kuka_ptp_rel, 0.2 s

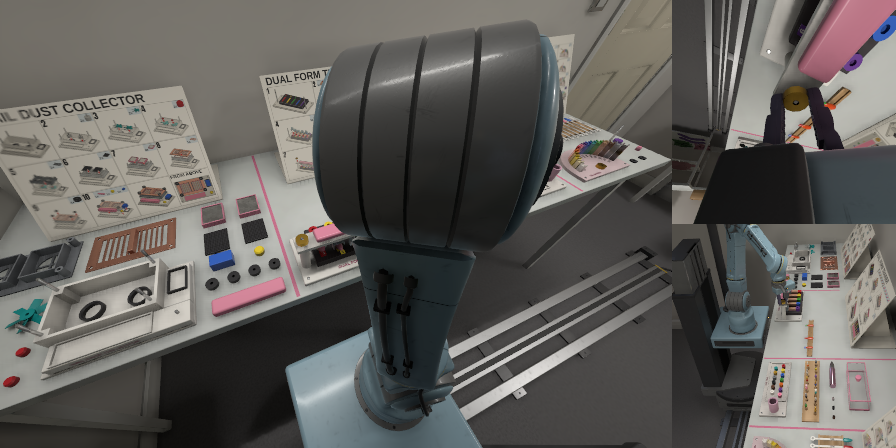R joints 100 -13 59 126 -8 72 164, 314 -152 114, 0 0 -100, 79 62 0, 24. Torso joints 296. Base. Camera 13 155 501, 61 -26 -75, -38 -92 0

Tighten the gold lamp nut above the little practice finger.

PTP_REL {A1 7.92, A2 -4.45, A3 4.14, A4 -0.03, A5 3.57, A6 2.86, A7 6.49}
GRIP(14.3)
SET_torso({t1 -1.0})
